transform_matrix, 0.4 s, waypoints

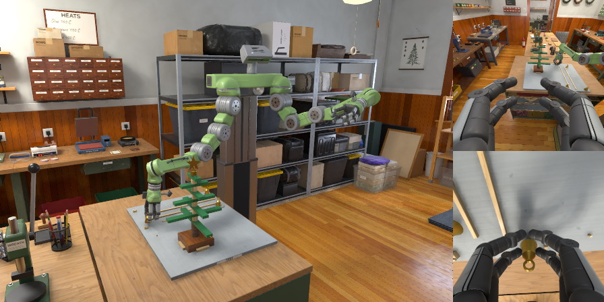R 257 -742 49, -1 -14 -99, 100 -8 0, 3, tips 18 -11 143, 18 8 142, -18 19 146, -18 -19 146. L 632 97 517, 2 -92 -40, -100 -3 0, 38, tips 18 27 147, 18 -27 147, -18 -27 147, -18 27 147. Base. Camera 1635 -1133 749, -83 49 -25, 51 86 0
right matrix: 0.082 0.997 -0.014 0.257 0.986 -0.083 -0.144 -0.742 -0.145 -0.002 -0.989 0.049; gripper: 0.003; thumb: 0.018 -0.011 0.143; index: 0.018 0.008 0.142; middle: -0.018 0.019 0.146; ring: -0.018 -0.019 0.146
left matrix: 0.013 -1.000 0.025 0.632 -0.395 -0.028 -0.918 0.097 0.919 0.002 -0.395 0.517; gripper: 0.038; thumb: 0.018 0.027 0.147; index: 0.018 -0.027 0.147; middle: -0.018 -0.027 0.147; ring: -0.018 0.027 0.147
base: 0.000 0.000 0.000

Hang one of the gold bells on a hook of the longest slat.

right matrix: -0.162 0.986 0.023 0.262 0.975 0.164 -0.147 -0.724 -0.149 -0.001 -0.989 0.093; gripper: 0.002; thumb: 0.018 -0.010 0.143; index: 0.018 0.007 0.142; middle: -0.018 0.007 0.142; ring: -0.018 -0.008 0.142
left matrix: 0.014 -1.000 0.024 0.632 -0.394 -0.028 -0.919 0.098 0.919 0.003 -0.394 0.517; thumb: 0.018 0.026 0.147; ring: -0.018 0.026 0.147
